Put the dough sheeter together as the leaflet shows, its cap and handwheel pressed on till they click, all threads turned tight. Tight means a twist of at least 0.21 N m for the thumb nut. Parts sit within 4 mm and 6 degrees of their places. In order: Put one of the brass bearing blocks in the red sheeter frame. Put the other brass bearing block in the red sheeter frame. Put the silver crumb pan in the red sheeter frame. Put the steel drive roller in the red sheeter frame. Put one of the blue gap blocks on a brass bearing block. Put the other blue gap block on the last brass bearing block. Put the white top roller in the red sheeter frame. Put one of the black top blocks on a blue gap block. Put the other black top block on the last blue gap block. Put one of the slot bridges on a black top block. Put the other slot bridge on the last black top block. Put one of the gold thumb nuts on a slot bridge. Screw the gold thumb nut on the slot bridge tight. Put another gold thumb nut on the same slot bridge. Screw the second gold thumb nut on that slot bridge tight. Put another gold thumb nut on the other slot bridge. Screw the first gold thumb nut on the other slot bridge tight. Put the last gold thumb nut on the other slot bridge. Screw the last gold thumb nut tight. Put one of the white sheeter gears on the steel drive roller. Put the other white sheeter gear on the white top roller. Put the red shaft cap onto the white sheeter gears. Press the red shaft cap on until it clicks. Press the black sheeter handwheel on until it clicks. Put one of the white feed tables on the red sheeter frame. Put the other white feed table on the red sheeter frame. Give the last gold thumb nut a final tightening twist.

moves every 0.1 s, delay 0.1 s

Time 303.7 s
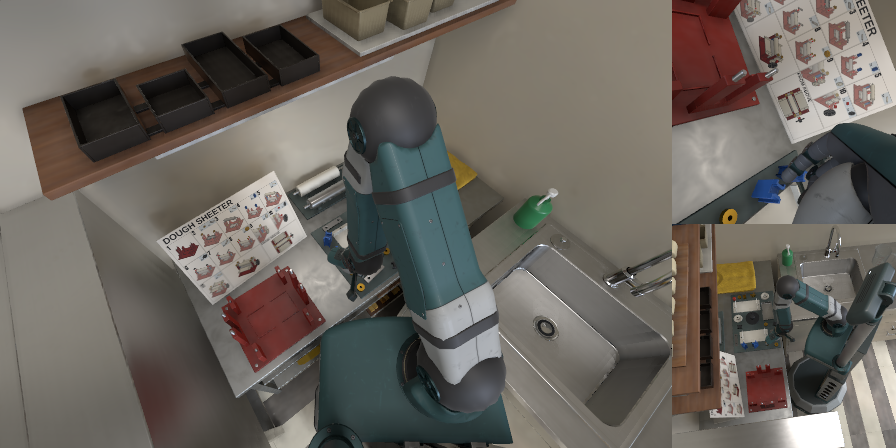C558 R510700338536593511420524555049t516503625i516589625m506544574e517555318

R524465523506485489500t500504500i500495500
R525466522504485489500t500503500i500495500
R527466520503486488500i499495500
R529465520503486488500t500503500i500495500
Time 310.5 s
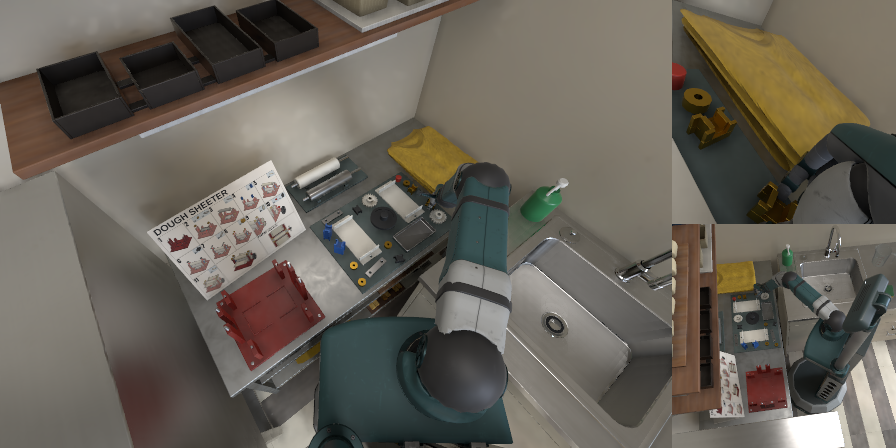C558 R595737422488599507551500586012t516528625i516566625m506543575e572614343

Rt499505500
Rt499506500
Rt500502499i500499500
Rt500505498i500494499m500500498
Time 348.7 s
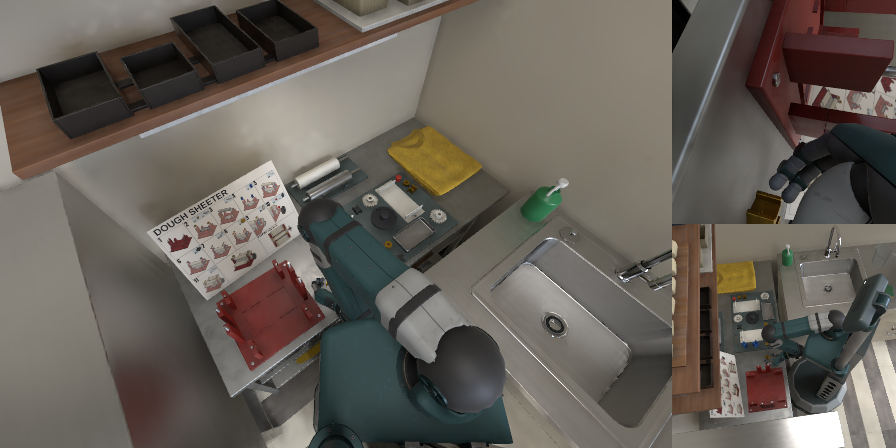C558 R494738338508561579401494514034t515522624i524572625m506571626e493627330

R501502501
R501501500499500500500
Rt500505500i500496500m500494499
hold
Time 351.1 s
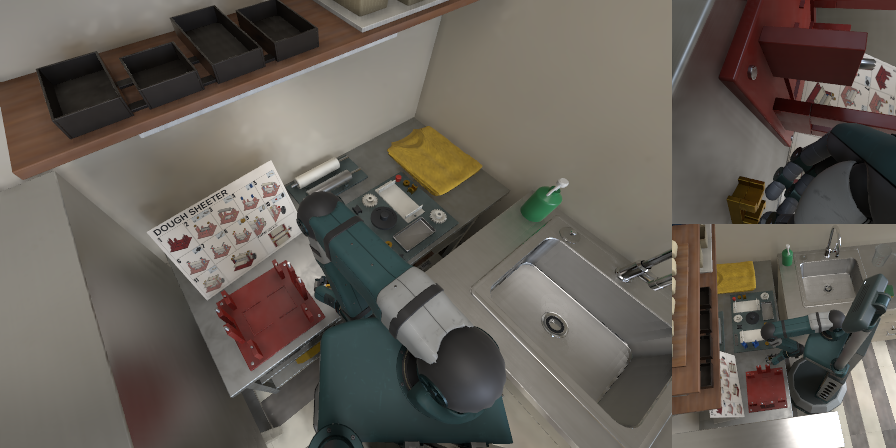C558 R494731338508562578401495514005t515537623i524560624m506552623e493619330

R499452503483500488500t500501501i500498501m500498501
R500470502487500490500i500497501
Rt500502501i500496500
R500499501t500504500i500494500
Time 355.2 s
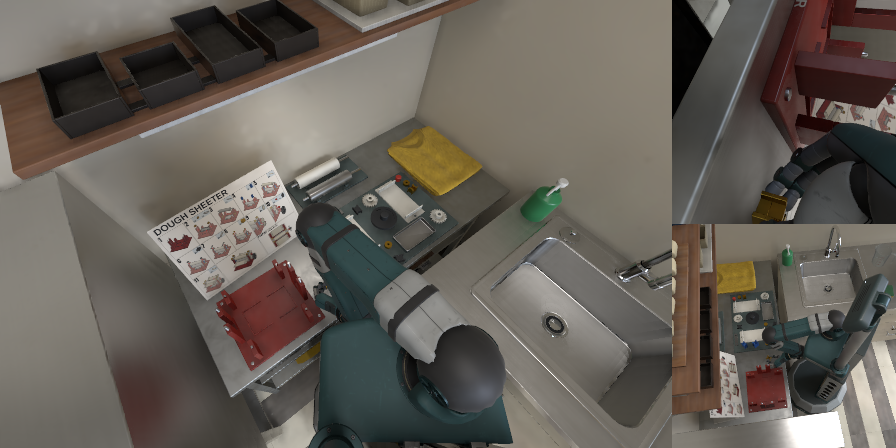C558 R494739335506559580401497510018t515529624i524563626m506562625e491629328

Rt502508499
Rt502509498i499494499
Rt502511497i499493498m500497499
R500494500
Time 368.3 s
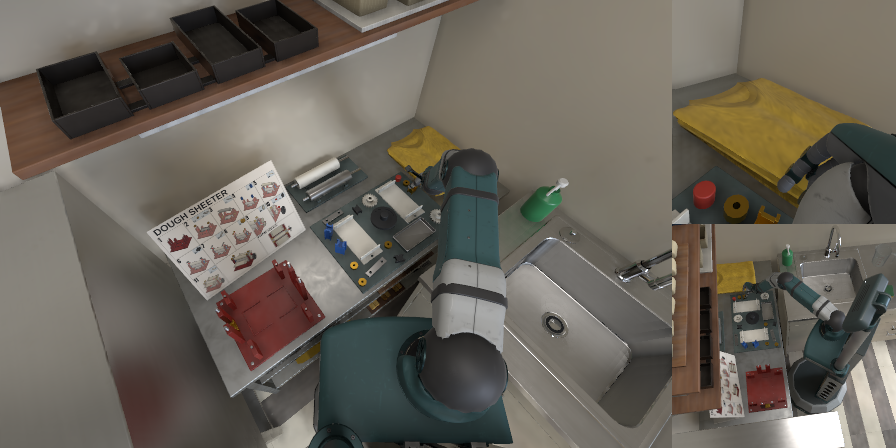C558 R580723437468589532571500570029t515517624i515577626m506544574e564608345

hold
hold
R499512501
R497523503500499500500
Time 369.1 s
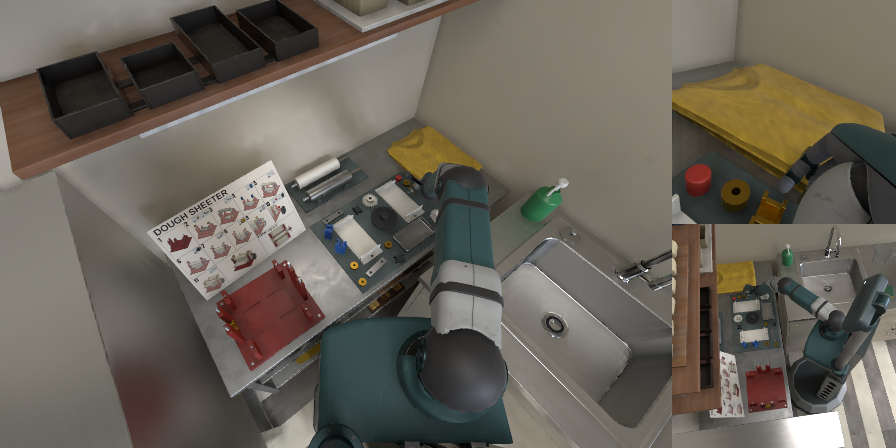C558 R580733439468589532571501570028t515517624i515576626m506544574e564619345

hold
hold
R500500500t500505500i500495500
hold
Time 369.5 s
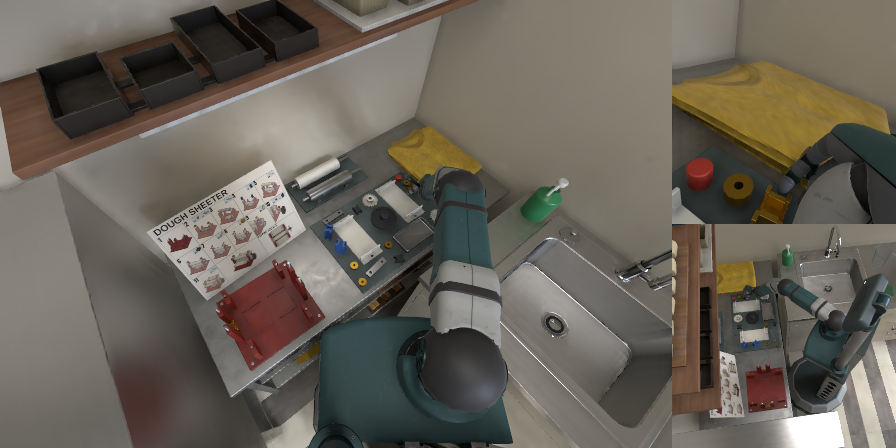C558 R579735439468589532571500570028t515517624i515576626m506544574e564622345

R500500500500499499500t500505500i500495500
Rt500504500i500494500
R500500500500500500500t500504500
Rt500504500i500494500
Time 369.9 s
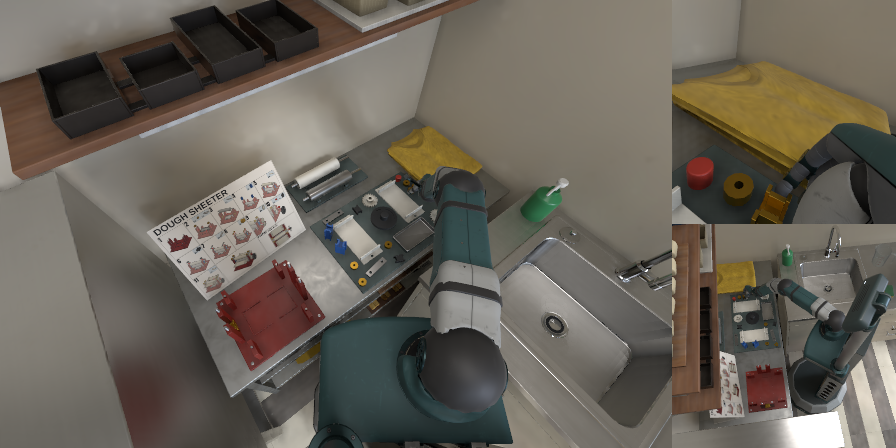C558 R579735439468589532571500571018t516523624i516569626m506544574e564623344

Rt500504500i500494500
Rt500504500i500494500
Rt500501499i500497499
Rt500504499i501495498m500500498
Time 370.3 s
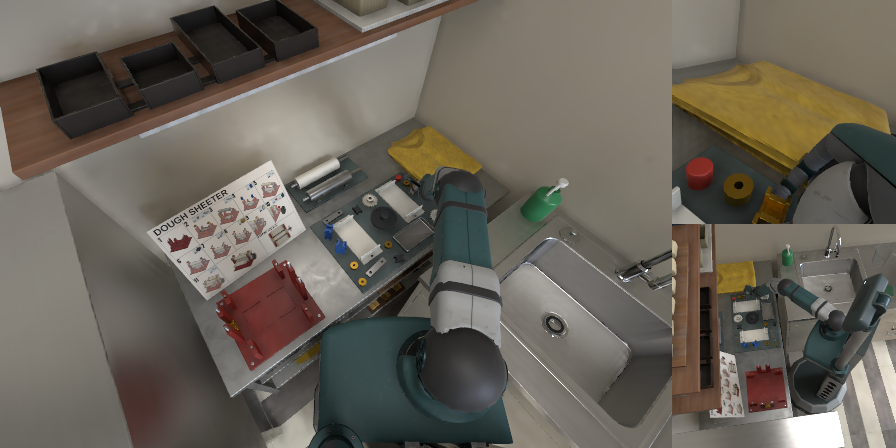C558 R579735439468589532571500571013t516526625i515564626m506544574e564623345

Rm500500497
Rt500506499i500496499m500500497
Rt500505499m500500497
Rm500500497
hold
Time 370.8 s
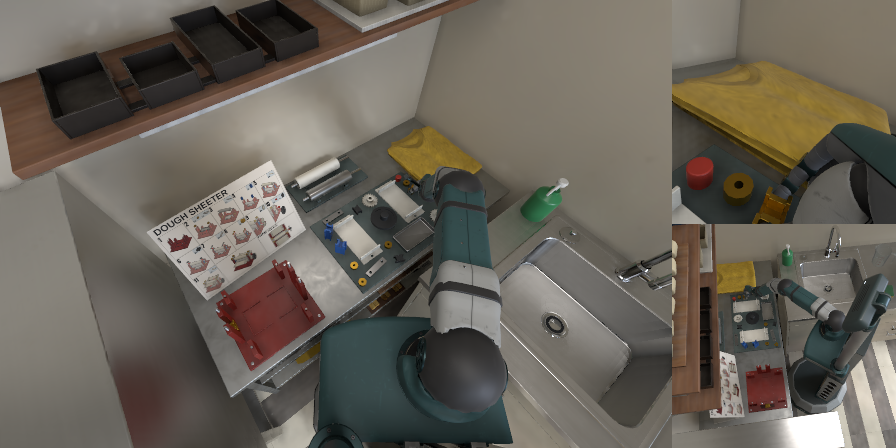C558 R579735439468589532571500571012t515527624i515563625m506544570e564623345

hold
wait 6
R500492500
R500482500
R499466499
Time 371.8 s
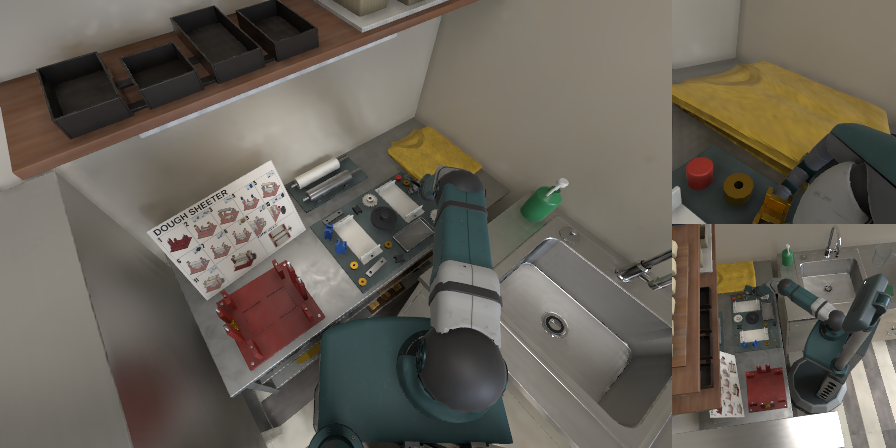C558 R579734439468589532571500571012t515527624i515563625m506544569e564621344

R495455497500499500500
R481459489500497500500
R465471481499495500500
R456484477499494500500i501495499m500500499
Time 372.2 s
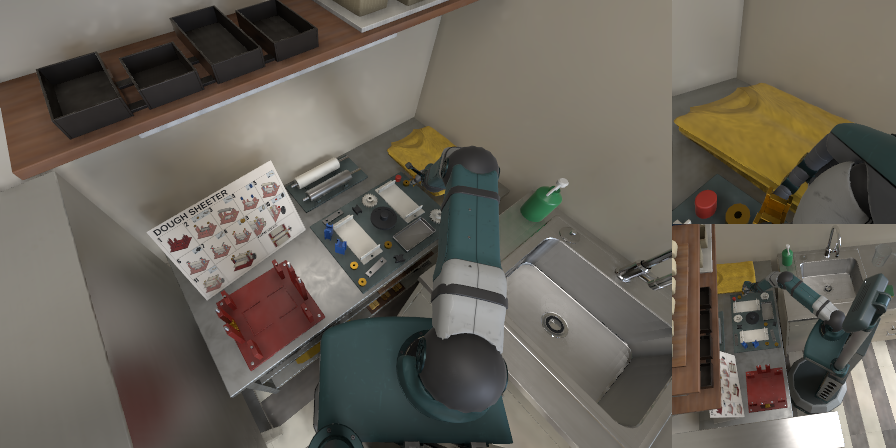C558 R576718437468589532570499572012t515527624i515563625m506544569e562604345

R453493475500493500500t500505499i501494499m500500498
R451499474500492500500t500506499m500500498
R450500473500492500500i501493498m500500498
R452500472499492500500t501507499m500500498
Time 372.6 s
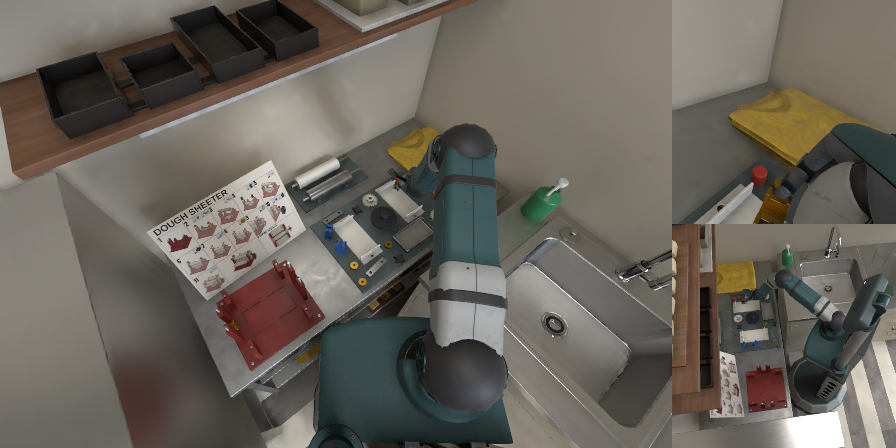C558 R557714426465589528562499579012t515527624i515563626m507544567e554592344

R453500470499492501500
R454500468500492501500
R456500466500492500500
R457500465500492500500
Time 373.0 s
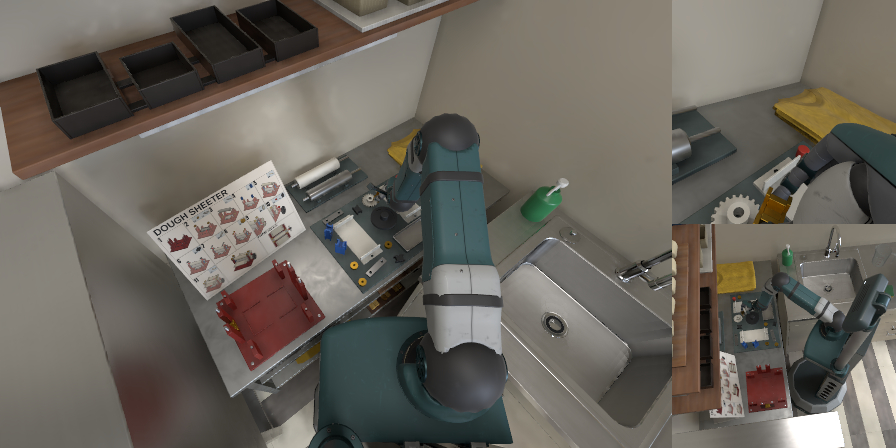C558 R537714413462589524552500585011t515527624i516562625m507544565e544586343

R459500463499492500500
R461500461499492500500
R463500459500492500500
R465500457500491500500
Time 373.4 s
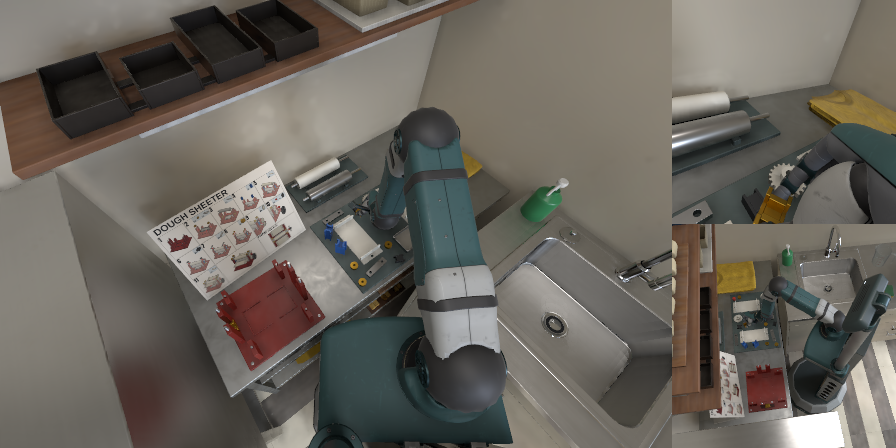C558 R520714396459589519541500591011t515527624i516562625m507544565e535582341

R467500456500491500500
R469500454500491501500
R471500453499491501500
R475500452499491501500
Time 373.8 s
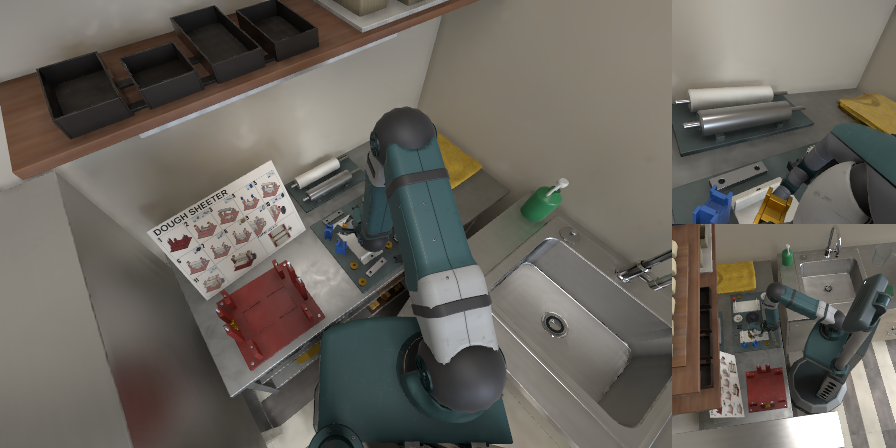C558 R507714377457589514529499596011t515527624i516562625m507544565e525581338

R477501450500491500500
R479504449500490500500
R480508450499490500500
R483519458499491501500
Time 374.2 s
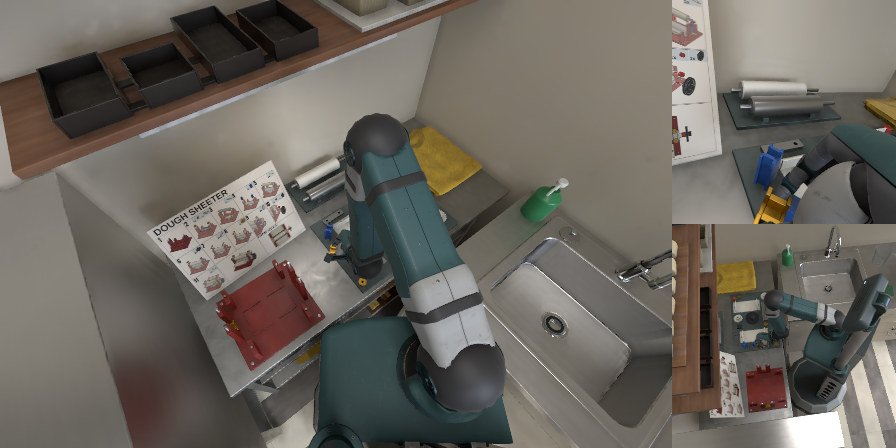C558 R497715355456589507515499599011t515527624i516562625m507544565e514582336

R487532467500493501500
R493542481500496501500
R497543493
R499533499
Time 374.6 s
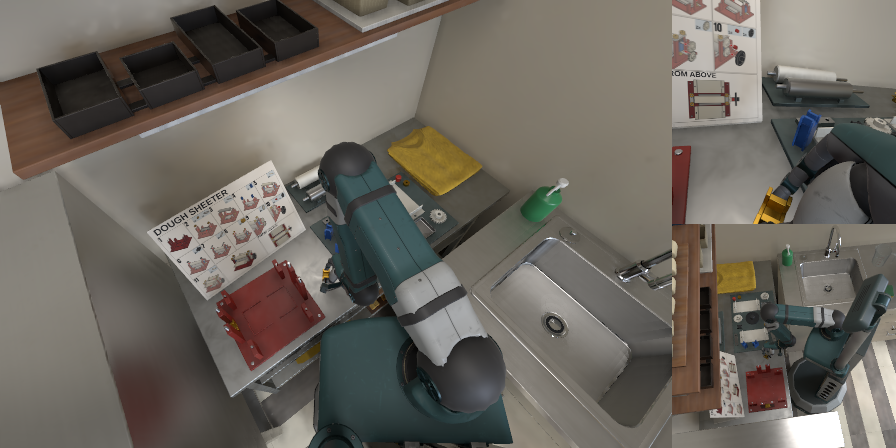C558 R492727341455589503505500600011t515527624i516562625m507544565e504599336

R500520500
R500509500
hold
hold
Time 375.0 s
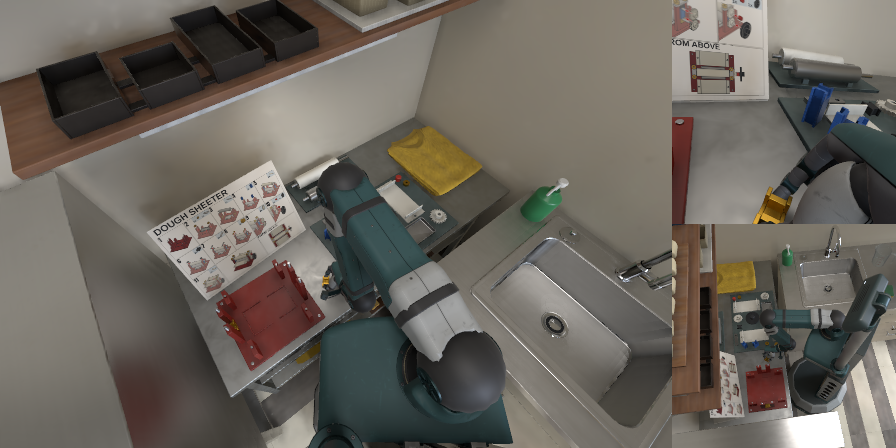C558 R492738341454589503505500600011t516527624i516562625m507544565e503609337

R501500500
R501500500500499498500
R499499500500492492500
R497499501500484485500
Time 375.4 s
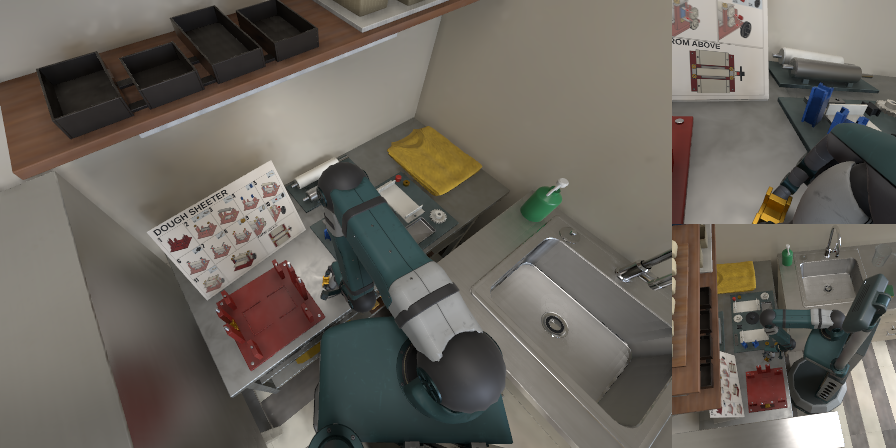C558 R492738341455590502504500600011t516527624i516562625m507544565e503609337

R496499501501480482500
R497499501503479483500
R497499500504478484500
R497500500505478485500
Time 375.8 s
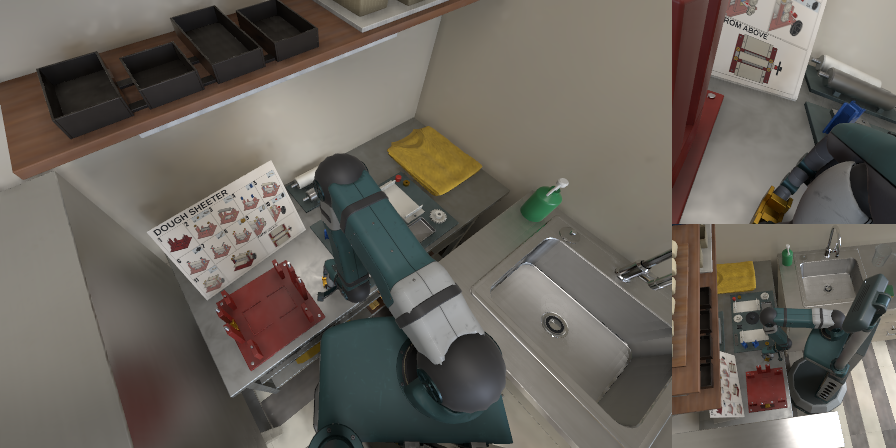C558 R492738341479598495477500597011t516527624i516562625m507544565e502602336

R497500499506477485500
R497500498507477486500
R497501498508477487500
R498501497510477488500
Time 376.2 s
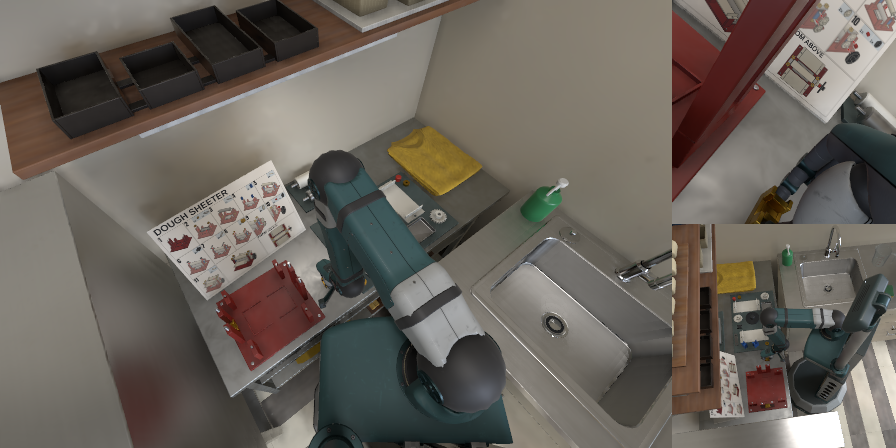C558 R491738341502600501446500584011t516527624i516562625m507544565e500598334

R498501497511477489500
R499501497512477489500
R499502497514478490500
R499502496514480491500
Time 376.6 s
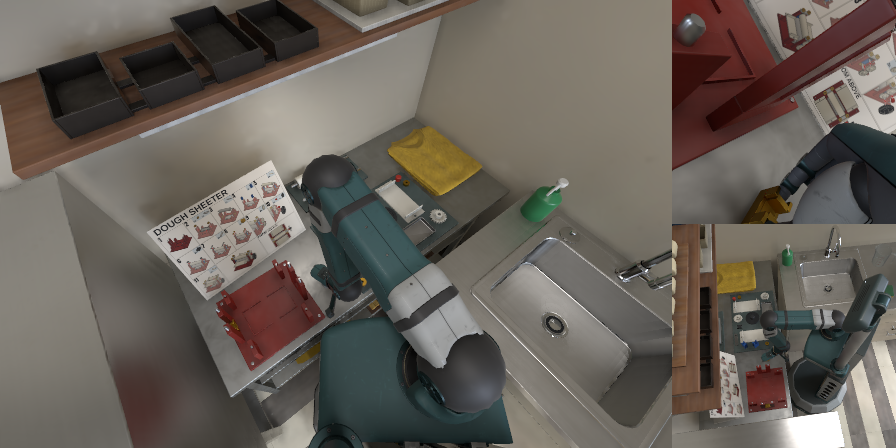C558 R491738341516597521420500561011t516527624i516562625m507544565e497600332

R500501497509488494500
R500501499503496498500
hold
hold
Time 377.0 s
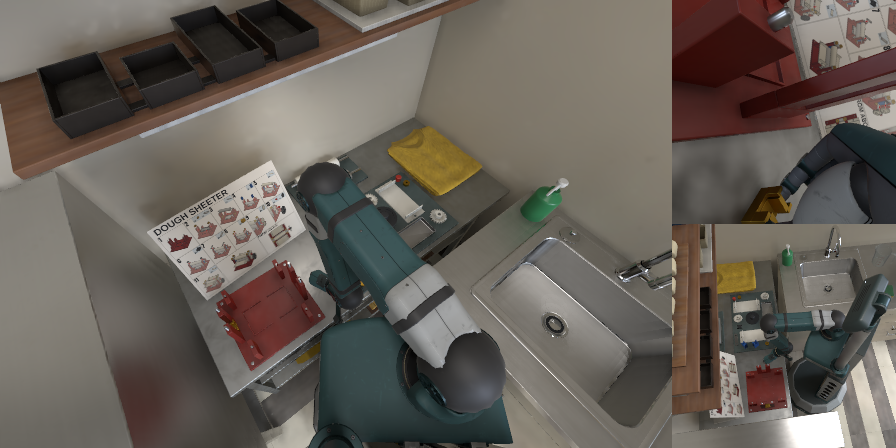C558 R491738340519591537410501544011t516527624i516562625m507544565e495603331

R500500500500500500500
hold
hold
hold
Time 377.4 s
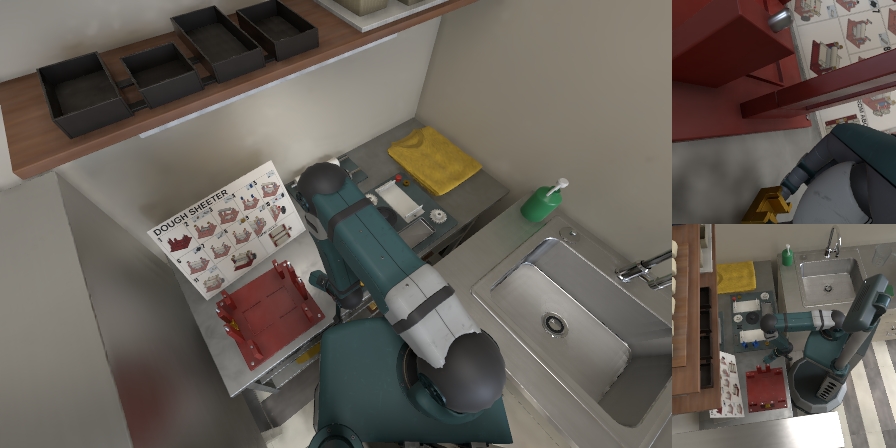C558 R491738340519591537410501544011t516527624i516562625m507544565e495603331

R500500500
hold
hold
hold
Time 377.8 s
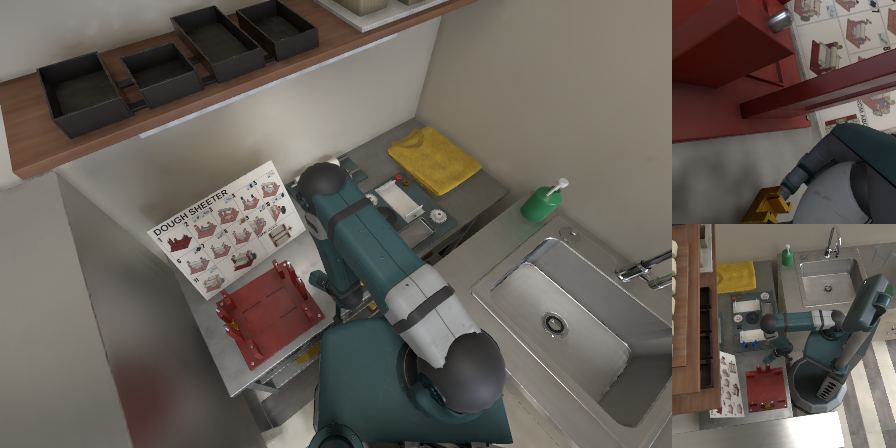C558 R491738340518591537410501544011t516527624i516562625m507544565e495603331

Rt500505499i501496499
Rt500501500i500499500
Rt500499500i500501500
Rt500496500i500503500
Rt500495500i500506500
Rt500488500i500514500m500500504
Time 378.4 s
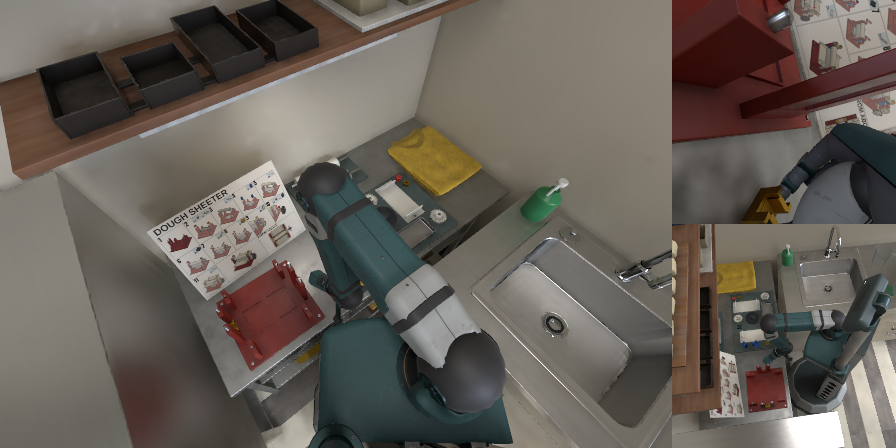C558 R491738340518591537410501544014t516525625i516564625m507544565e495603331

Rt500493500i500511500m500500505
Rt499497500i499506500m500500506
Rm500500505
hold
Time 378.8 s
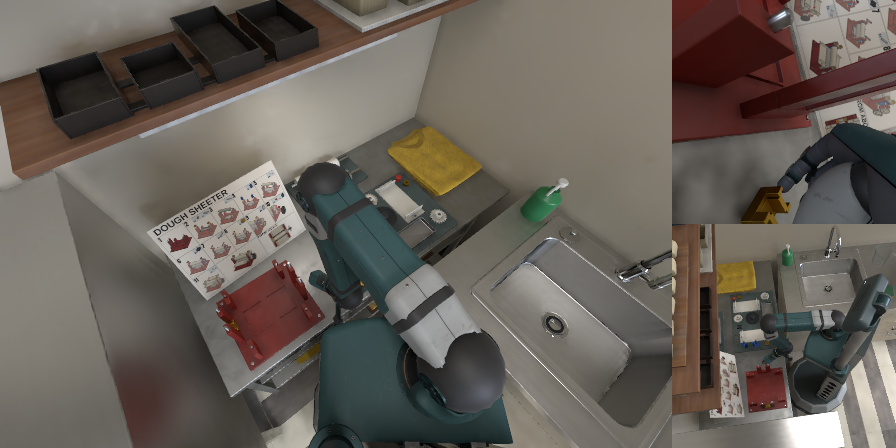C558 R491738340519591537410501544029t516517625i515576626m507544570e495603331

R500499500
R500494499m500500501
R499486497500499500500
R498476495500498500500
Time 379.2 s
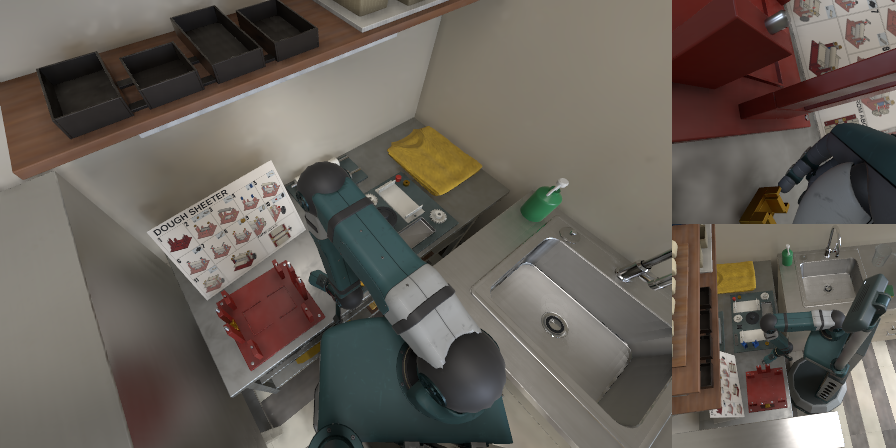C558 R491737340518591537410501544028t515517625i515577626m507544574e495602331

R498471494
R499481496500499500500
hold
R500500501
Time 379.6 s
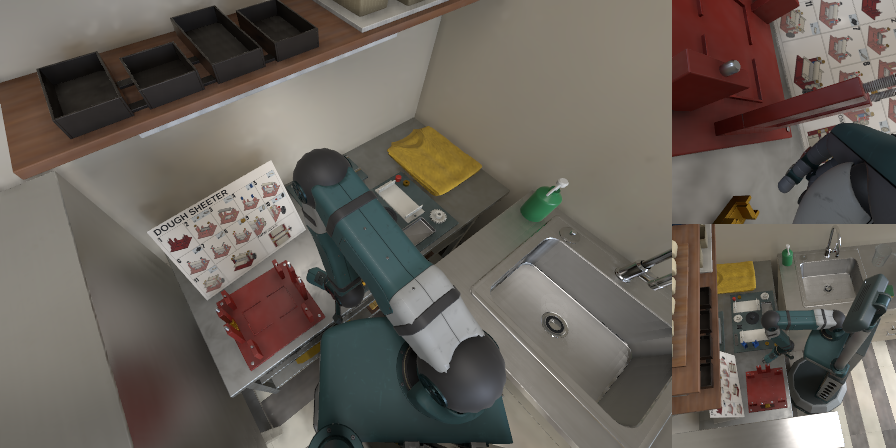C558 R490727338518591537409501542028t515517625i515577626m507544574e494592329

hold
Ri501500500
Rt500496501i501505501m499500506
Rt500487501i503514501m498506525
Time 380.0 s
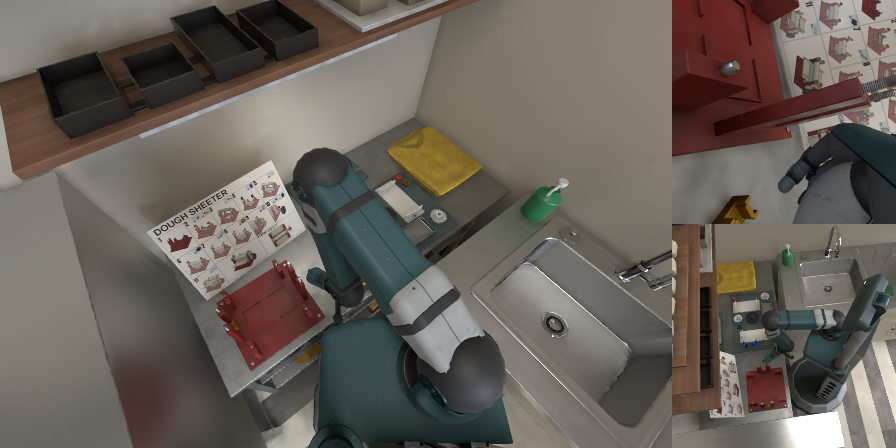C558 R490727338518591537409501542028t515517625i515577626m507544574e494592329

Rt500478500i505520500m499531545
Rt500476498i506523498m499555542
Ri506515498m500552523
Rt500492498m503534504
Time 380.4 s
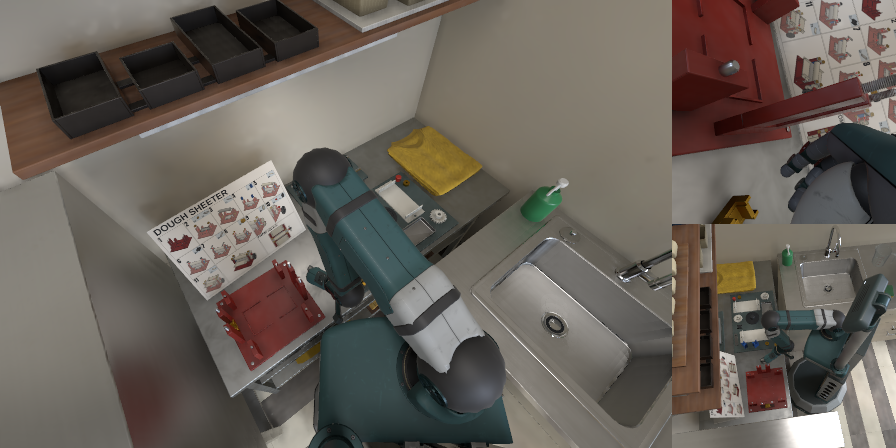C558 R490727338518591537409501542075t515496625i520598626m503572621e494592328

Rm502514499
hold
hold
R503500501497509507500t500501500i500498500m500499500
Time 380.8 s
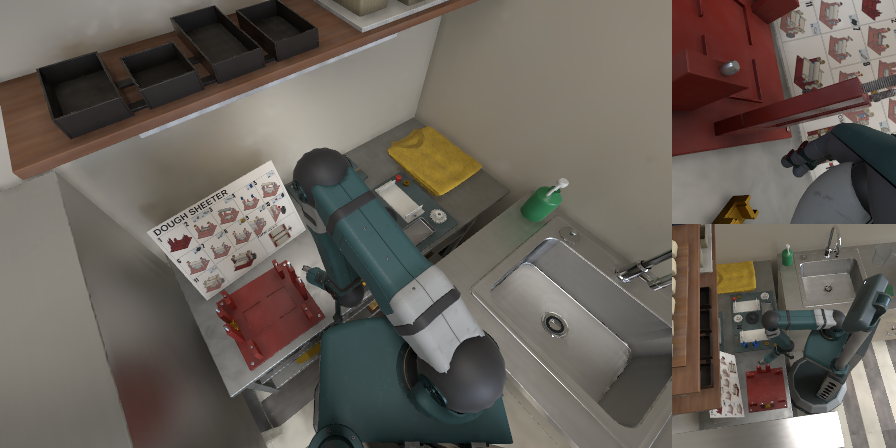C558 R490727338518591537409501542096t515488623i524604625m506606625e494592328

R506500501494519515500t500504501m500497500
R508500500493523518500t500508501i500497500m500495500
R508500500494522518500t500508501i501494499m500490500
R508499500494522519500t500507500i501495498m500488500
